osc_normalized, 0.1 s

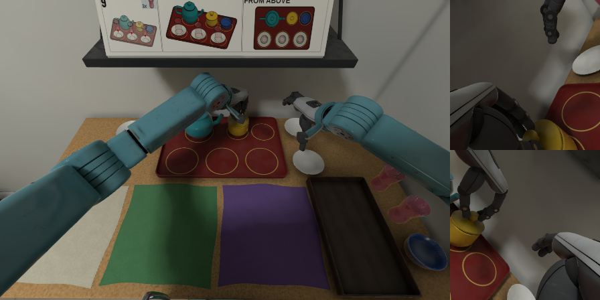R 573 -203 113, 25 5 -97, 95 17 26, 96, tips 15 -31 112, 21 124 112, 5 125 113. L 649 -45 87, 18 -9 -98, -84 50 -20, 14, tips 15 -33 124, 21 -62 125, 4 -63 125. Base. Head 0 52. Camera 152 0 532, 61 0 -79, 0 -100 0

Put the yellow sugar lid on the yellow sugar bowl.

[0.000, 0.000, 0.000, 0.000, 0.000, 0.000, -1.00, 0.000, 0.000, 0.000, 0.000, 0.000, 0.000, 0.000, 0.000, 0.000, 0.002, 0.001, -0.009, -0.002, 0.013, 0.000, 1.00, 0.000, 0.000, 0.000, 0.000, 0.000, 0.000, 0.000, 0.000, 0.000, 0.000, 0.000, 0.000, 0.000, 0.000]
